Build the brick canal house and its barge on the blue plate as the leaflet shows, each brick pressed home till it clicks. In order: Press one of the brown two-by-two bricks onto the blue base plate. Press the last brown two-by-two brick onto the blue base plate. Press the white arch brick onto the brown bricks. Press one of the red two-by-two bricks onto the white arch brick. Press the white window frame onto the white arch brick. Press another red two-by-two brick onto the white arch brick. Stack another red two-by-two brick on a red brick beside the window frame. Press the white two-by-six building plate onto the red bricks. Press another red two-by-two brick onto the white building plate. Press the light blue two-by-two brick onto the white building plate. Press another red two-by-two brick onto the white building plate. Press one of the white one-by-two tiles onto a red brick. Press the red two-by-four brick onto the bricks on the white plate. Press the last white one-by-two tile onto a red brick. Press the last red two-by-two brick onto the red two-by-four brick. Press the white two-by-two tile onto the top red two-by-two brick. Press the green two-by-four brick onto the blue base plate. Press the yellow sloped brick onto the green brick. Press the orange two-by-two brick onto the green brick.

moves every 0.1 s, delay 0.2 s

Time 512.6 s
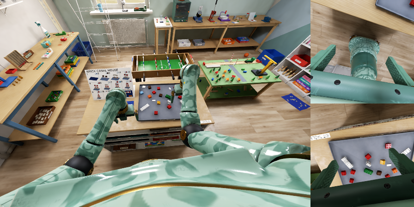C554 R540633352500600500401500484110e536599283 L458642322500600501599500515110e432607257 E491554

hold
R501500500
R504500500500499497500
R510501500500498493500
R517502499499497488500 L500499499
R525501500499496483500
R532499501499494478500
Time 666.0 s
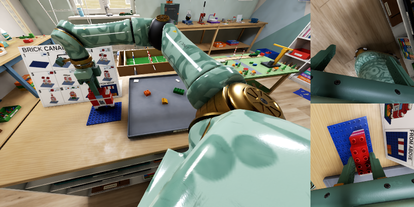C546 R432579342500600501480499598030e505521348 L411643215500600501554499584110e426594144 E442546

R501503500
R501502500
hold
hold
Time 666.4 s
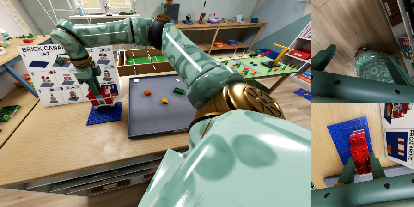C546 R432578342500600501480499598030e505520348 L412643214500600501554499584110e427594143 E442546

hold
R501502500500500499513
R500502500
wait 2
R501491499
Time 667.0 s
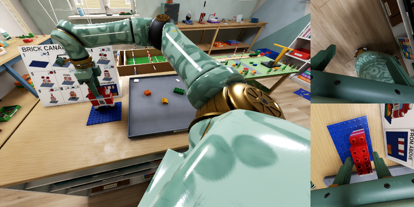C546 R432579342501600501480500598043e505521348 L412643214500600501554500584110e427594143 E442546

R501475500
R513473507500499501500
R534488519500498501500
R550504529499497500506
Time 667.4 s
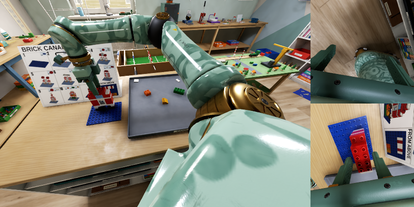C546 R433573342501600501480499598043e507517348 L412643214500600501554499584110e427594143 E442546

R553510532499496500500
R552511531500495499500
R553512532500494499500
R554513532500494500500
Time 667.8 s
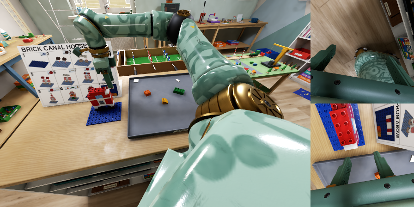C546 R452574354500600500475500597049e528520354 L412643214500600501554499584110e427594143 E442546

R554513532500494500500
R553513531500494499500
R553514531500494499500
R553514532500495500500
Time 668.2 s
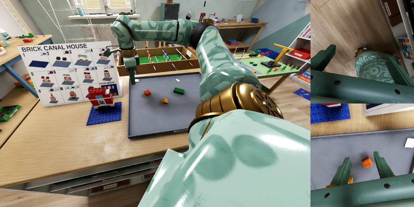C546 R472578366499600500468500595049e544525354 L412643214500600501554499584110e427594143 E442546

R554514532500495500500
R553514531500494499500
R553515532500494499500
R552516532501494499500
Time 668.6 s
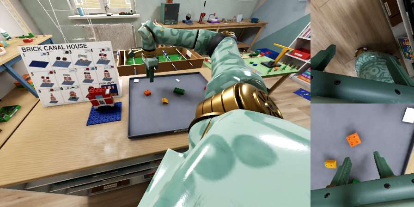C546 R497585381499600500459500591049e565534350 L412643214500600501554499584110e427594143 E442546

R553516532501494500500
R553516532500495500500
R552516532500495500500
R548516529501496499500
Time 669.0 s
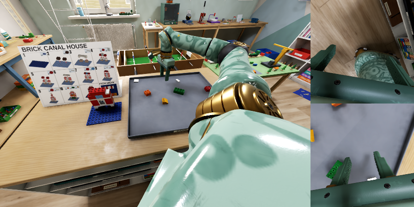C546 R518591395499600500451500587049e574540346 L412643214500600501554499584110e427594143 E442546

R539515524
R526511516501499499500
R512505507
hold
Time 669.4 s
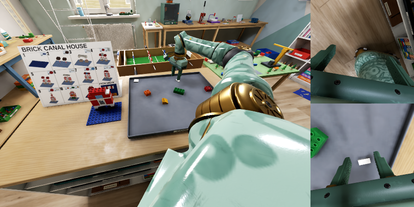C546 R535597405500600500448500585049e576541345 L412643214500600501554499584110e426594143 E442546

hold
hold
hold
hold
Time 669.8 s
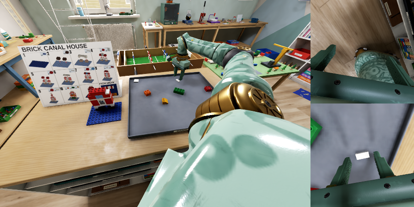C546 R538599407500600500447500585049e576541345 L412643214500600501554500584110e427594143 E442546

R500499501
hold
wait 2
R501506499
R501512499
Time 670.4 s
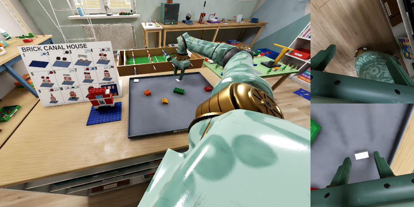C546 R538599407500600500447500585049e576541345 L412643214500600501554500584110e427594143 E442546

R501514499
R501512500
R501509500
R500505500
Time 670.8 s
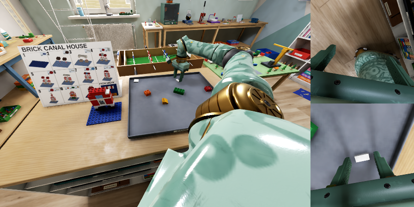C546 R538603407500600500447500585049e576541345 L412643214500600501554500584110e427594143 E442546

hold
R500500500500499500470
hold
hold
